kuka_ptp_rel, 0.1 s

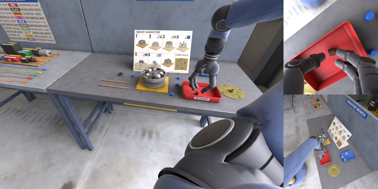R joints 30 132 -46 128 -61 22 109, 319 -708 52, 1 0 -100, 100 -2 1, 26, tips 0 -25 177, 15 24 178, -15 23 178. Torso joints 536. Base. Head -43 39. Camera 114 -67 483, 57 -53 -63, -68 -73 0

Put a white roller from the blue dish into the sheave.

PTP_REL {A1 0.59, A2 0.62, A3 0.24, A4 -0.67, A5 -0.10, A6 0.98, A7 -0.24}
GRIP(26.2)
